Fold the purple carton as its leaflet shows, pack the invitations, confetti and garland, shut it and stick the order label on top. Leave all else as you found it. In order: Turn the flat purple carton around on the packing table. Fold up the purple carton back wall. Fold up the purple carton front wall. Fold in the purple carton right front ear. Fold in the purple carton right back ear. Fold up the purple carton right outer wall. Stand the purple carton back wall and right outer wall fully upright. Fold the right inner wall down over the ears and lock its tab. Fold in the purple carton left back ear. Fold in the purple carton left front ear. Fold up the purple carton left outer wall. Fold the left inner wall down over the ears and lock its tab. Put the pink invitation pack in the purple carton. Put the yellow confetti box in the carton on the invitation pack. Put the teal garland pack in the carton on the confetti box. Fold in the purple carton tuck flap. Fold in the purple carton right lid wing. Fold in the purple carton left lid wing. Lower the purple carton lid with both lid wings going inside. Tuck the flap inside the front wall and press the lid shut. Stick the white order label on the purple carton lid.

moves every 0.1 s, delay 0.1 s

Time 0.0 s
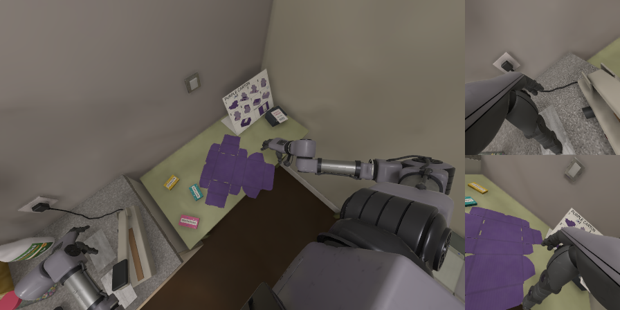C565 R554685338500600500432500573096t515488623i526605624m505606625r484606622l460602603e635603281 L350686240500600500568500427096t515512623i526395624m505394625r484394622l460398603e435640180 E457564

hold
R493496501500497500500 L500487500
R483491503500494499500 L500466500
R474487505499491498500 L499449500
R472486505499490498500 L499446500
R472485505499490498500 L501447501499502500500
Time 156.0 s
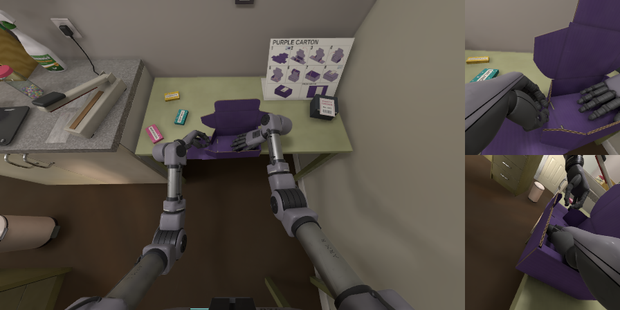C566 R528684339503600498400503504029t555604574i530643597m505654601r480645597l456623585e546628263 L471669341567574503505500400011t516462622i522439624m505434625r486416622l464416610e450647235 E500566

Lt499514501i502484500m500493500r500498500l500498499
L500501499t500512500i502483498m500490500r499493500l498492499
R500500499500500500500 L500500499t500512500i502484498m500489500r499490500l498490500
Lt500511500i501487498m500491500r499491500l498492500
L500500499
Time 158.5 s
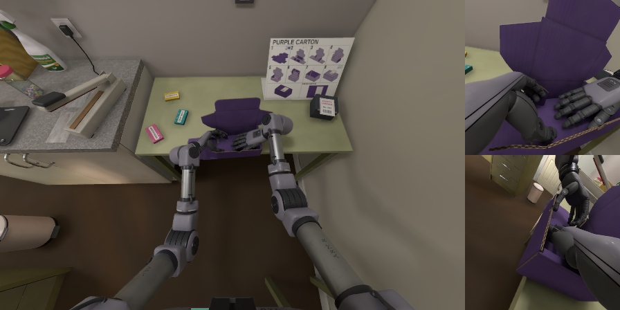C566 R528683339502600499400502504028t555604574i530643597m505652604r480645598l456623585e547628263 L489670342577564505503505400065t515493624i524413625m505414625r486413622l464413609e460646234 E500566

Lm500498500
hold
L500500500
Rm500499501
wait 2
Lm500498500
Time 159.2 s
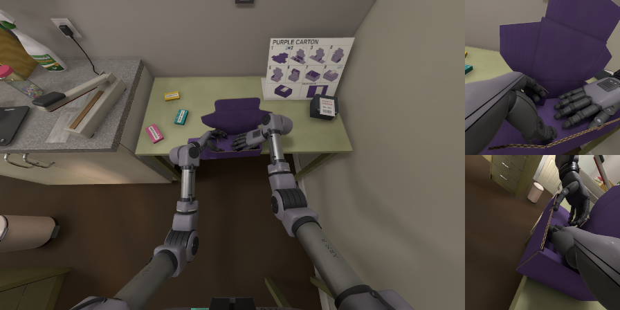C566 R528684339502600499400502504029t555604574i530643597m505653602r480645598l456623585e547628263 L489670342577564505503504400065t515493625i524413625m505414625r486413622l464413609e460646234 E500566

hold
hold
Rt501500500m500499501
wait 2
Rt502499500m500499502
Rt501499500
hold
Rm500499501
Rt502499500
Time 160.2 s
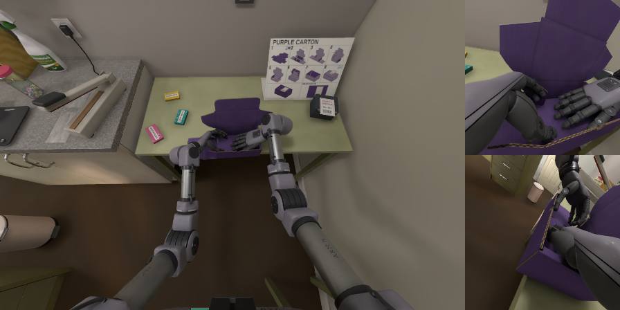C566 R528684339503600499400503504030t555604574i530643597m505654602r480645598l456623585e546628263 L489670342577564505503504400065t515493625i524413625m505413625r486413622l464413609e460646234 E500566

Rt503499500
hold
Rt503499500 L498500500500500501500
L493500499501500504500
L488499499501499506500
Rm500498502 L486500498
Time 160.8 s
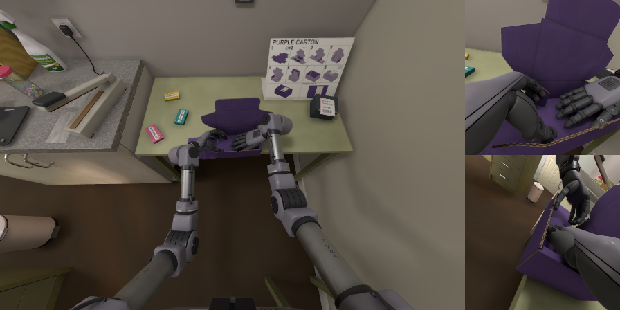C566 R528684339503600498400503504030t556603574i530643597m505654602r480645598l456623585e546628263 L488670341575566506503506400065t515493625i524413625m505412625r486413622l464413609e460646234 E500566

L485500499500499503500m500501500
L485500499500499502500
L485500499499499502500
L485500498498499503500
L485499498498499504500t500501499
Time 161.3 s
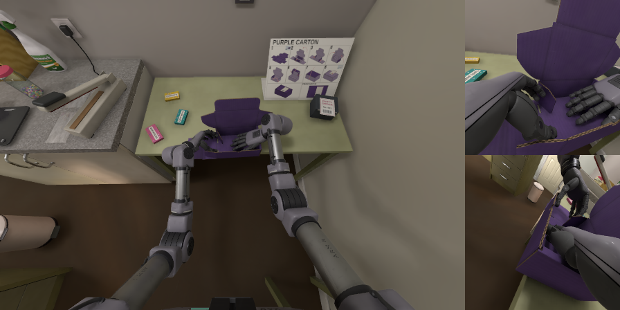C566 R528684339503600499400503504030t556603574i530643597m505654602r480645598l456623585e546628263 L480670341571570507505505400064t515492625i524413625m505413625r486413622l464413609e456647233 E500566

L485498499498500504500
L485499499497500505500
L485498499497500505500
L488499499497500504500t500501500
L492499499
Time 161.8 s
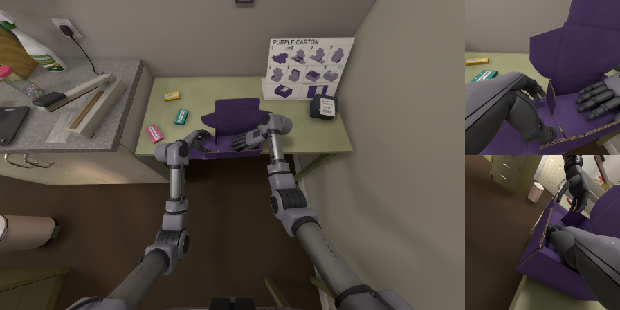C566 R528684339503600498400503504030t556603574i530643597m505654601r480645598l456623585e546628263 L472669341565575504505501400065t515493624i524413625m505413625r486413622l464413609e452647234 E500566

Rm500498503
L500500500500500501500
hold
hold
hold
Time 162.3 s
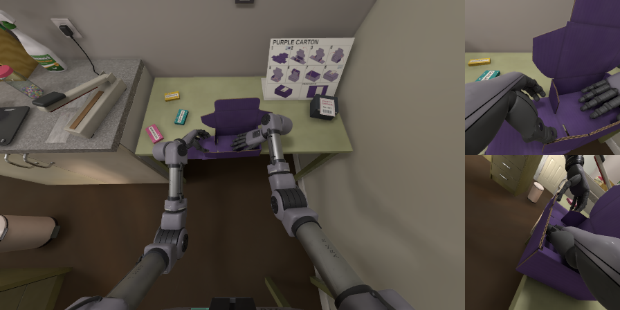C566 R528684339503600499400503504030t556603574i530643597m505654602r480645598l456623585e546628263 L471669341564577503505500400065t515493624i524413625m505413625r486413622l464413609e451647235 E500566

L487499497500500497500t500500501
Rt501500499 L474497494500499495500
L471498486501499495500
Rm500497502 L482499479501500496500
L500503476500500497500
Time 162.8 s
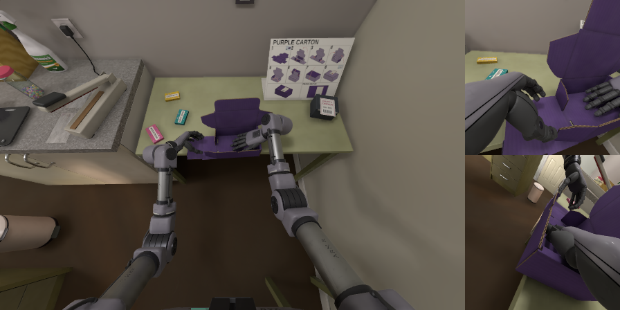C566 R528684339502600499400503504030t557604573i530643597m505654602r480645598l456623585e546628263 L462668337568573504506500400065t515493625i524413625m505413625r486413622l464413609e442648232 E500566

Rt500500501m500498501 L513505480
Rt499500501m500497503 L525508489
Rt497501501 L528508500
Rt495501500 L520505509
L509502514
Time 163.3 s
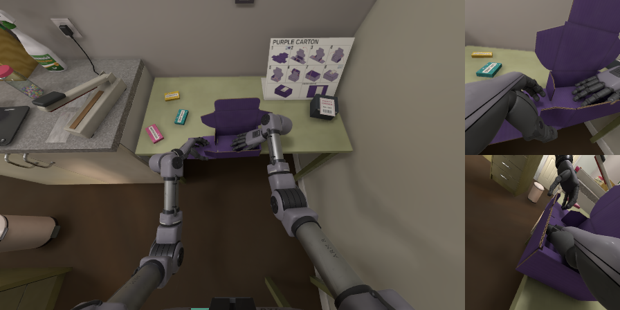C566 R528684339503600498400503504029t555604574i530643597m505653601r480645598l456623585e546628264 L471671332570572504506500400065t515493625i524413625m505413625r486413622l464413609e447650225 E500566

L503500516
Rt497501500 L503500516
Rt499501500m500497504 L506500514
Rt499501500 L509500513501500499500t500500499
Rt499501500 L513499509502500498500t500499499
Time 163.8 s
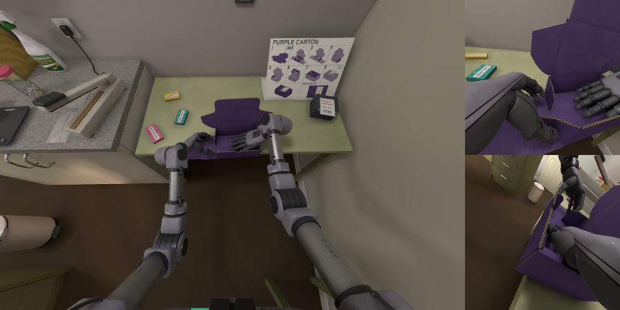C566 R528684339503600499400503504028t550606574i530643597m505653601r480645598l456623585e546628263 L474671339570572504506500400066t515494625i524413625m505413625r486413622l464413609e451648232 E500566

Rt499500500m500498503 L515498505503500497500
Rt501499500 L516498502503500496500t501498500
Rt504499500 L517499501503500496500t502498500
Rt506498500 L518499501503501497500t503499501
L519499500t504499501
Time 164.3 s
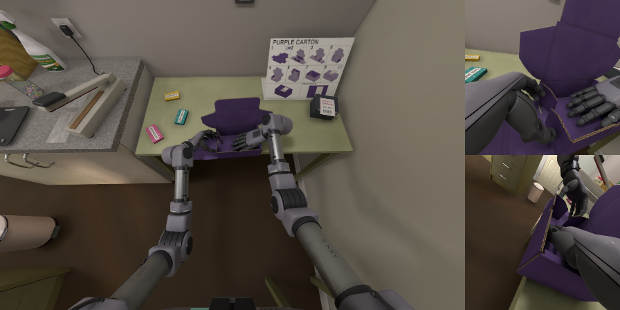C566 R528684339502600499400502504028t553605574i530643597m505653602r480645598l456623585e547628264 L481670342573567507505505400065t513493624i524413625m505413625r486413622l464413609e455647233 E500566

L519498499501501500500
Rm500499501 L517498499501501500500
L511499499t502500500
Lt502501500
Rt499500500m500498502
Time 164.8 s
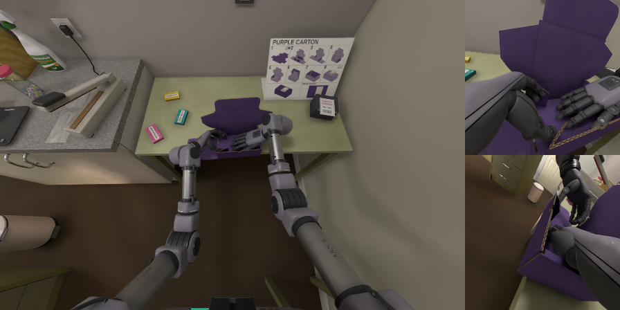C566 R528684339502600499400502504029t555604574i530643597m505654602r480645598l456623585e546628264 L489669342574567507503507400063t516491625i524413625m505414625r486413622l464413609e461646233 E500566

Rt501500500 Lt501502500
Lt500503500
hold
hold
Lt499503499
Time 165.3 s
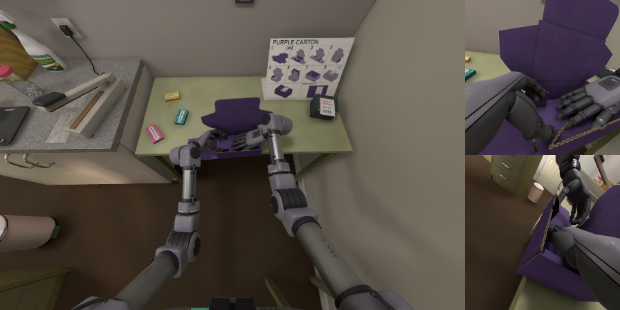C566 R528684339502600499400502504029t556604574i530643597m505653602r480645598l456623585e546628263 L489669342574567507504507400063t516492625i524413625m505414625r486413622l464413609e462646233 E500566

Rt499500500 Lm500498500
Rt499500500 L501501499t499504499
Rt500499500
Rt501500500 Lt499503500
hold
hold
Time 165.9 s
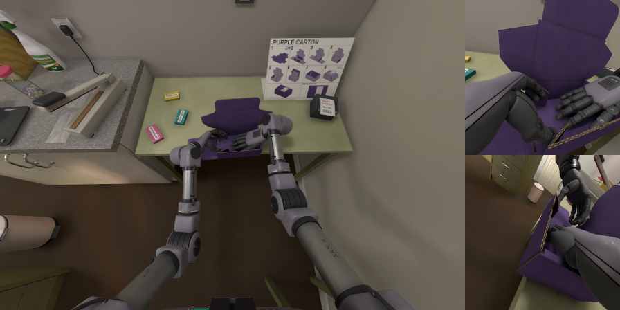C566 R528684339502600499400502504029t556604574i530643597m505653602r480645598l456623585e546628263 L489669342574567507504507400065t515494624i524413625m505413625r486413622l464413609e462646233 E500566

hold
Rt501500500
hold
Lt499502501
Rt498501500
Rt497501500
Lt500501500
Rt499500500m500499502
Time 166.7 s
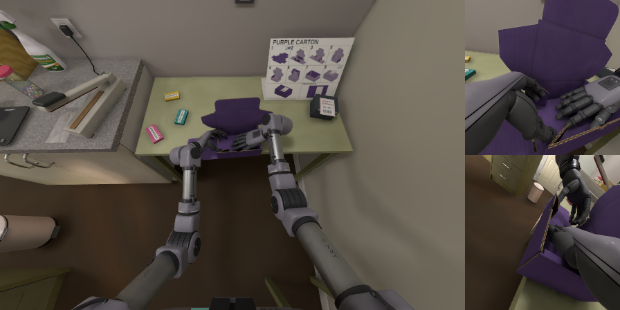C566 R528684339502600499400502504029t554605574i530643597m505653602r480645598l456623585e546628263 L489669341574567507504507400066t514494625i524413625m505413625r486413622l464413609e462646233 E500566

Rt502499500
hold
Rm500496504
Rm500495505 Lt501501499
Rm500496503 Lt501500499
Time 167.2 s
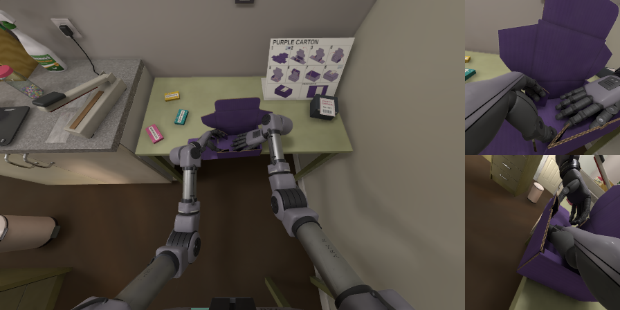C566 R528684339502600499400502504029t555604574i530643597m505654602r480645598l456623585e546628263 L489669341574567507504507400066t514494625i524413625m505413625r486413622l464413609e462646233 E500566

Rm500499500
L495500500499500501500
Rm500498502 L489500499
L485499499499499501500
Rm500498503 L484500499499498501500t500502500m500501500
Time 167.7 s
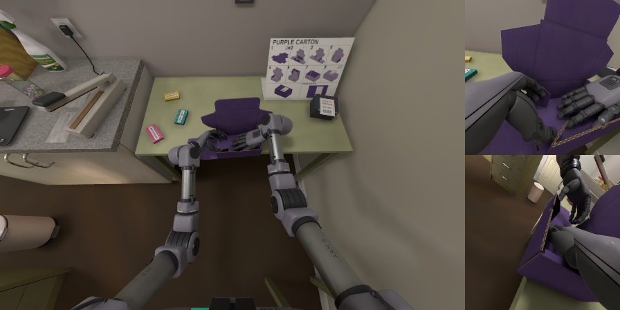C566 R528684339503600498400503504029t555604574i530643597m505654601r480645598l456623585e546628263 L487669341573568507503506400065t515493624i524413625m505412625r486413622l464413609e460646233 E500566

Rm500498503 L486500499500498502500
L486500499500499502500
L486499499499499503500
L486499500497500504500t500500501
L486499500497500505500t500499500
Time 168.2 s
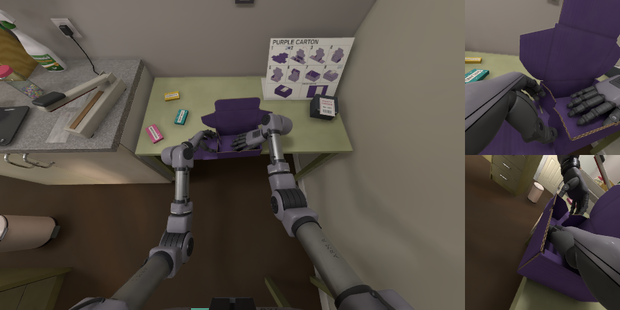C566 R528684339502600498400503504029t555604574i530643597m505654601r480645598l456623585e546628263 L479669341571570508506505400066t515494624i524413625m505413625r486413622l464413609e455647233 E500566

L485499499497500505500t500499500
L486499498497500504500
L487499499497500504500
L491500500
L496500500
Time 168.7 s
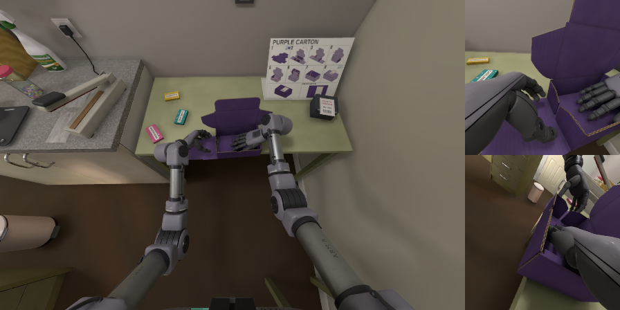C566 R528684339502600498400502504029t555604574i530643597m505654601r480645598l456623585e546628263 L472669341565576504506500400065t515493624i524413625m505413625r486413622l464413609e451647235 E500566

Rm500498503 L500500499500500501500
hold
hold
Rm500499501 L487487491502501501500
L476475481503502504500
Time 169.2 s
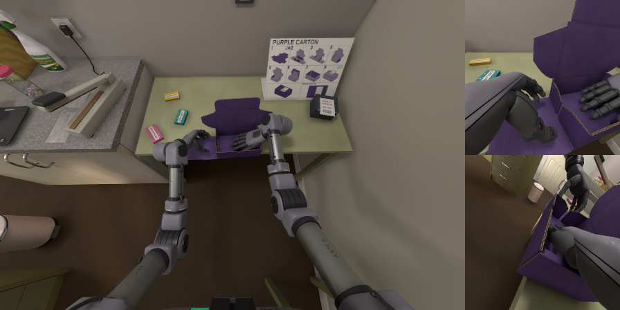C566 R528684339502600498400502504030t555604574i530643597m505654602r480645598l456623585e546628263 L471669341564577504506500400065t515493624i524413625m505413625r486413622l464413609e451647235 E500566

L476482473506505508500
Rm500498502 L485498471509508511500
Rm500497503 L493510470510510513500
L495513470511511513500
L495513472511510513500
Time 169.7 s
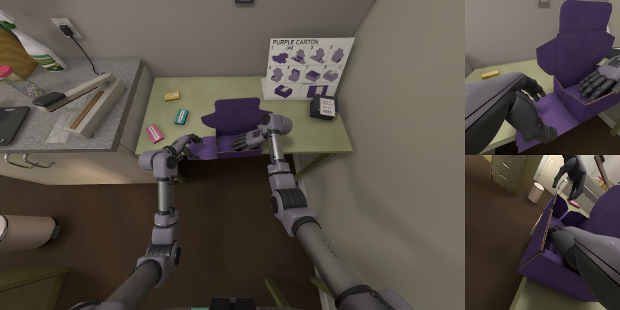C566 R528684339502600498400503504030t555604574i530643597m505654601r480645598l456623585e546628263 L462664329552585508495513401065t515493624i524413625m505413625r486413622l464413609e445651224 E500566

Rm500497504 L495514471510510513500
Rm500497504 L496514471510510513500
L495515471510511513500
Rm500497503 L495514471510510513500
L495514471511510513500
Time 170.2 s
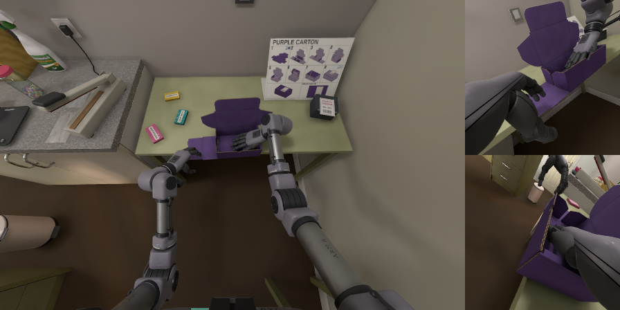C566 R528684339502600498400502504030t555604574i530643597m505654601r480645598l456623585e546628264 L458671314534593517472527408065t515493624i524413625m505413625r486413622l464413609e444653206 E500566

L496514471511510513500
Rm500497504 L495514473509510512500
Rm500496504 L496509483506506508500
hold
Rm500497503 L501500500
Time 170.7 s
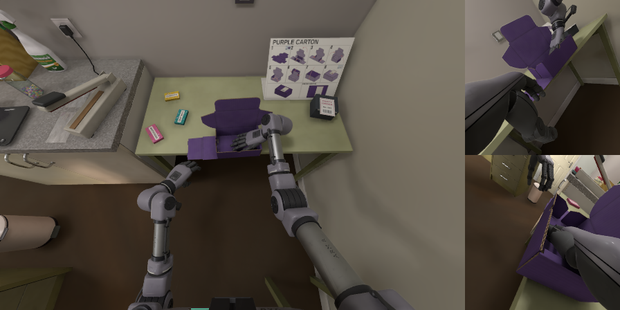C566 R528684339502600498400502504030t555604574i530643597m505654602r480645598l456623585e546628264 L455678302518594529452534419065t515493624i524413625m505413625r486413622l464413609e443651190 E500566

Rm500496504
Lt509493500i501492500m500492500r499491500l499495499
Rm500496504 Lt519478500i501491500m500482500r499484498l497486494
Rm500496505 Lt519475499i502483497m500482499r498483497l497488495
Rm500495505 Lt517474496i502483495m500482497r498483496
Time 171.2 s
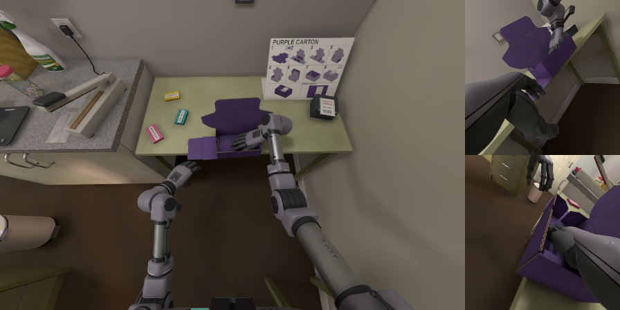C566 R528684339502600498400502504029t555604574i530643597m505653601r480645598l456623585e546628263 L456678302518594530452534419065t524486625i525407626m505405626r485404622l462407608e443651190 E500566

Rm500496505 Lt514475493i502483495m500482496r498483494l498492495
Lt513482493i502484493m500483495r498483493
Lt512489494i502484492m500483493r498484492l498493495
Lt512496495i502486492m500483492r498485491l498491494
Lt512498495i501487491m500485492r499487492l498491493
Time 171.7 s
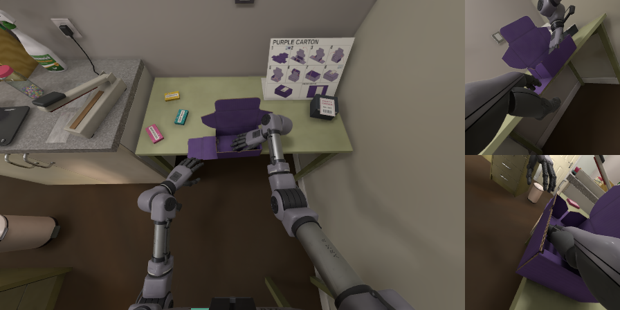C566 R528684339502600498400502504029t555604574i530643597m505653602r480645598l456623585e546628263 L456678302518594530452534419059t549452617i528380617m505376619r482377613l459394600e443651190 E500566

Lt512498494i501490492m500489494r499491493l498492493
Lt511498494i501492493m500492496r499493495l499495495
Rm500496504 Lt511497493i501492492m500494497r499495496l499494494
Lt510497493i501492492m500494497r500496497l499494493
L499502498500500501500t509497493i501494493m500494496r500496497l499496495
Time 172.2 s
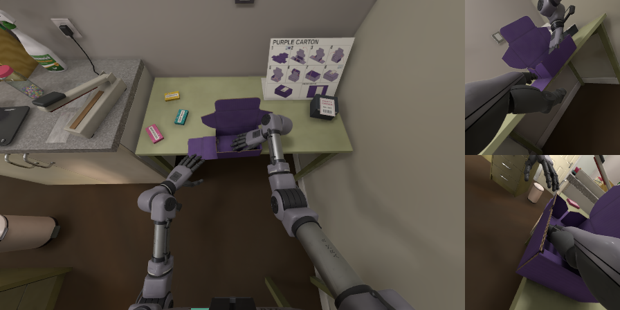C566 R528684339502600498400502504029t555604574i530643597m505653602r480645598l456623585e546628263 L456678302518594530452534419073t568449608i529363604m505357610r480361602l457382590e443651190 E500566

R501502499499500498500 L498510489502500505500m500494496l499497496
R502504499499500497500 L497519481505500508500i500497497m500494495r500497497l499496495
R503505499499500496500 L498526478506498509500i501495494m500496496
R503506499499499496500 L500530483505496509500r500499499l500498498
R502506499499499496500r500501499 L505532491504493508500i500498497
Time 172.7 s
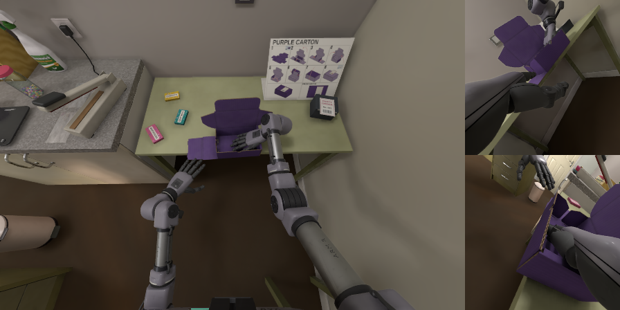C566 R528684339504600498400504503030t555604574i530643597m505655599r480645597l456623585e546627264 L454684296509593535450534421078t577446601i530357598m505347603r480356598l455376584e447650182 E500566

R503507499498500495500 L508532499503492507500l500501501
R503509498498500495500r500501499 L506525510501495505500i500502502l500501501
R503510498498500494500 L502516522499499503500l500502502
R502511498498500494500t499500500m500490512r500499501 L499507531500501502500
R503512498498500494500i500499501m500488514r500498502 L500503531
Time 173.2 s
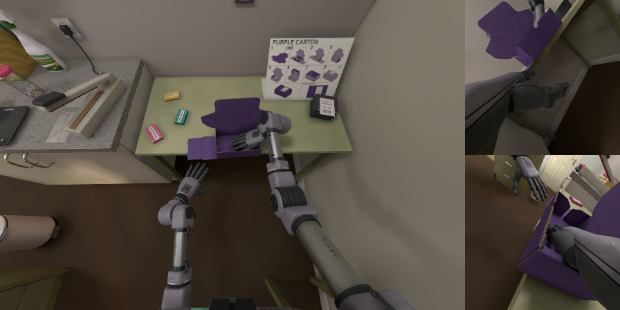C566 R529685340506600498400506502032t555604574i530644596m505658596r480647595l456623585e546626265 L456698298496592538453532418079t577446601i530356596m505347602r480355597l456377585e459649183 E500566

Rm500487515r500498501 L501500520
R503512496497500494500t502500500m500486516r500498502 L500499508l500499499
R503512496i500498503r500496504 Lr500499499
Rt500500501i500497503m500485517r500497503 L499500498500500501500
Ri500498502m500486516 Lr500498498
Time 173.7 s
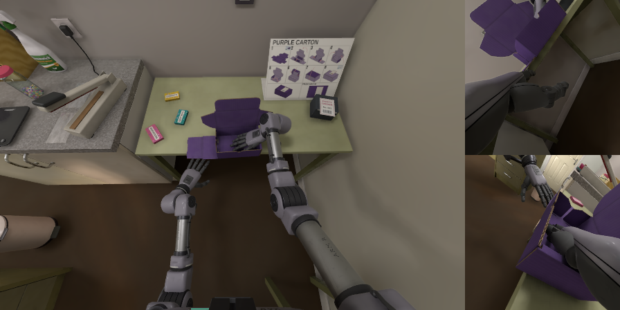C566 R529685340506600498400506501033t556604574i531645595m505658596r480647594l456623585e546626265 L456699307496592539452532418079t577446601i530356596m505347602r480356598l456378585e458651191 E500566

Rt500500501i500499501m500485516r501496504
Rt501499500i500497503m500483518r501496505
Rt501500500m500482519 Lr500501501
L500499499r500502502
Rt499501500i500497503m500482519r500497503 Lr500501501
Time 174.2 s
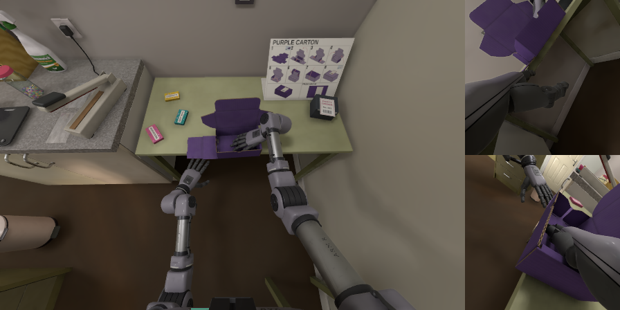C566 R529684340505600498400505501032t556603575i530643596m505657597r480645596l456623585e546626265 L456699307495592539452532418079t577446601i530356596m505347602r480354597l456378585e458651191 E500566

Rr500497504 Lr500501500
Ri500497503m500482518 Lr500500499
Rt501500500i500498502m500481519 Lr500499498
Rt500500499i500498502r501496504 Lr500497496
Rm500480519 Lr500497497
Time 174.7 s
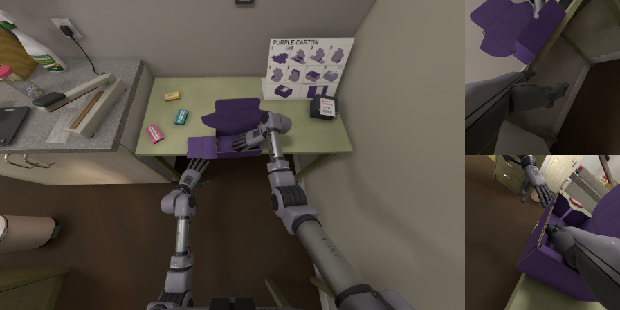C566 R529684340505600498400505501030t556604574i530642597m505657598r480645597l456623585e546626265 L456699307495592539452532418079t577446601i530356596m505347602r480357598l456378585e459651191 E500566

Rt497501500 L501498499501500499500r500500501
Rt499500501i500499502m500479519r501496504 L502493499502500498500r500503505
Rt497501501m500478520r501496505 L502489500503501499500r501504506
Rt501499500m500477520 L500486501502503500500r500502503
Rm500476521 L497486504501507501500m500499498r500499499
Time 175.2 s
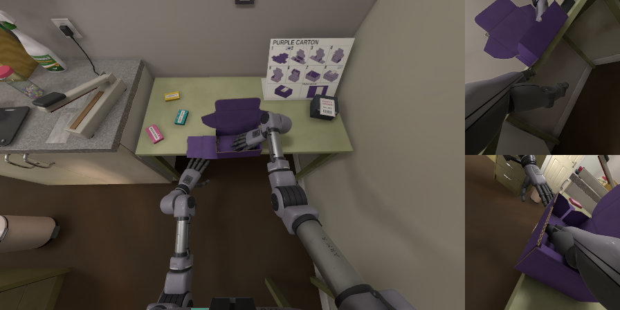C566 R529684340504600498400504501030t555604574i530642598m505656599r480644598l456623585e546626265 L456696307496591541452534419079t577446601i530356596m505348603r480357600l456378585e459651190 E500566

Rm500475521r500497503 L491490507501513501500m500497496r500497496
Rt499500500 L488494510502517500500m500495494r500496495
Rt501500500m500475521 L487496512502517499500m500494493r500496495
Rt499500500i500501500m500475521r500498503 L490497514502515499500m500495494r499495494
Rt501500500m500475521 L493498516501514498500
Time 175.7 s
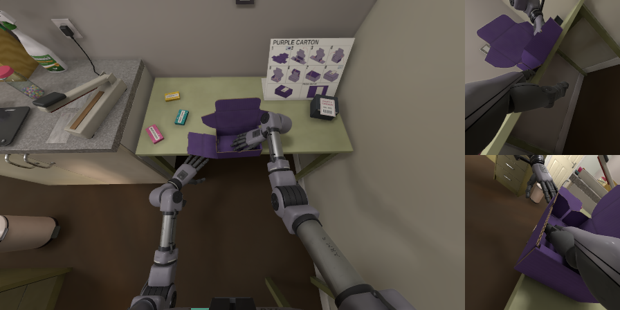C566 R528684340504600498400504501029t555604574i530642599m505655600r480643599l456623585e547626265 L453692312504590543435536433080t577446601i530356596m505346601r480356599l456378585e443652196 E500566

Rr500498502 L495499517500512496500m500499499r500499498
Ri500500499m500474522r500497503 L496499517499511495500m500502502
L498499517499510493500m500504504r500502502
Rr500499501 L502498516497509491500m500504505r500502502
Rm500473523 L505497515496508489500
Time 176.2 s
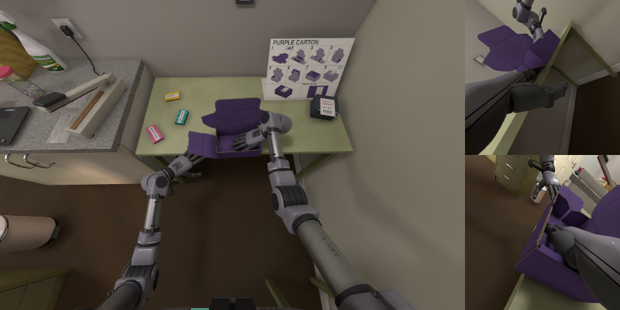C566 R528684340504600498400504501030t556604574i530642598m505655600r480644599l456623585e547626265 L450691321520589541425540448078t577446601i530356596m505348603r480354596l456378585e428651210 E500566

Ri500501500 L509495514497506488500m500499500
L511494512498504489500i500498497m500498497
Rt499500500m500472524 L513495510499503490500i501496495
Rr500499501 L515496508500503490500i501494493m500495493
Rm500471524 L516497507501503491500m500494493
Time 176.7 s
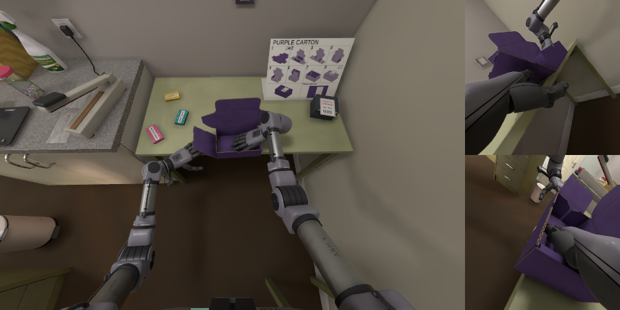C566 R528684340504600498400504501031t556604574i530644597m505655600r480644598l456623585e547626265 L455688328539585534428552454077t577446601i530359599m505349605r480356597l456378585e425648223 E500566

Rt501500500m500472523 L517497506502503492500i501495493
Rt502500500 L517498504502503493500i500498497
Rm500471523 L515499503501502494500i500501501m500500499
Rt499500501m500471523 L509500501i499505505
Rt499500501m500470524r500500501 L503501499500500499500i499508509
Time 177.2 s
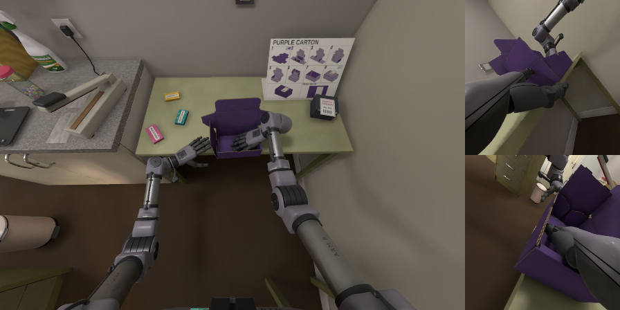C566 R528684340504600498400504500030t557604574i530643597m505655600r480644598l456623585e547626265 L463687331553578534434563459081t577446601i531354593m505345600r480356597l456378585e427647229 E500566

Rr501500500 L501501498i499509510m500497496
Rt501500500
Rr501496504 Li500502503
Rr500501499 Li500497498m500498497
Rm500470523r500501498 Li501492492
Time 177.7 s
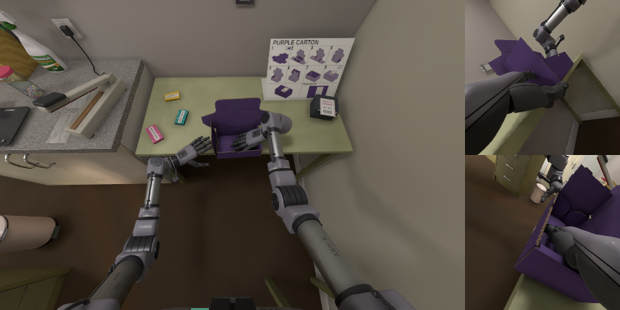C566 R528684340503600498400503500031t557603575i530643597m505654601r480643600l456623585e547626265 L464686332554577534435564459076t577446601i530363603m505346601r480356597l456378585e428647229 E500566

Rt499501500r500501497 L501501499i501491489
Rt498501500r500501498 Li501495494
Rr500501497 Li501495493m500497496
Rt496502500r500501496
Li501496493
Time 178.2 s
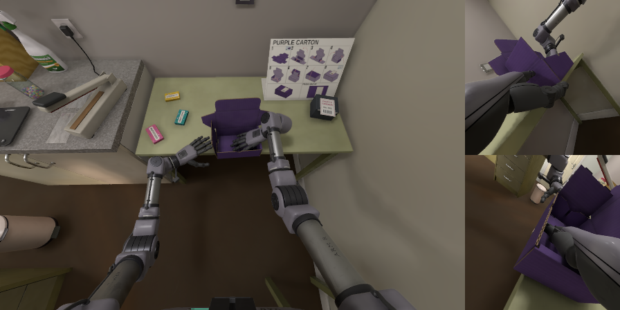C566 R528684340503600498400503500030t556604575i530643597m505654601r480643599l456623585e547626266 L464687332553577534435563459079t577446601i530356596m505346602r480356597l456378585e428647229 E500566

L502501498i501496493
Rt495502500r500501500
L502502498i501496493
Rt501499500 Li501496493
Rt498500500
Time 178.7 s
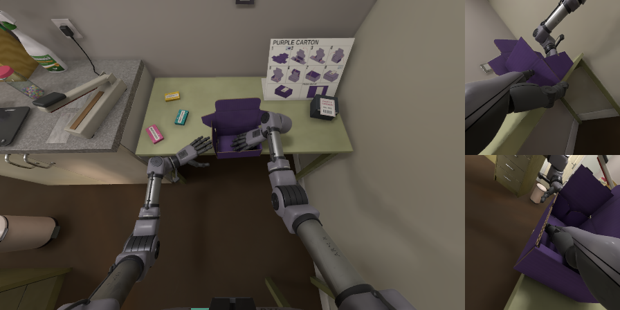C566 R528684340503600498400503500028t552606574i530643597m505654600r480645596l456623585e547625266 L464687332553577534435563459081t577446601i531353592m505345601r480356597l456378585e428647229 E500566

Rt502499500 L501500498i501496493
Rt503499500m500471523 L500495500502500497500
Rt505498500 L500489502504500493500i501496493
L501485503505501492500
L505484502504501493500m500499498
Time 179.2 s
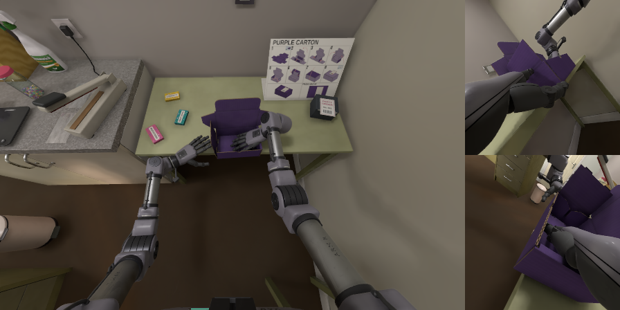C566 R528684340504600498400504500030t554604574i530643597m505655600r480645597l456623585e547625266 L464684332557574536438567460082t577446601i531351589m505345601r480356597l456378585e427647229 E500566

Rt503499500 L510486501503500495500i500499497
Rt504499500 L514490500i500501500
L518493500500500500500i500501502m500497496
Rt501500500 L520495501499500501500i500501501
Rt499500500 L520496501498500502500
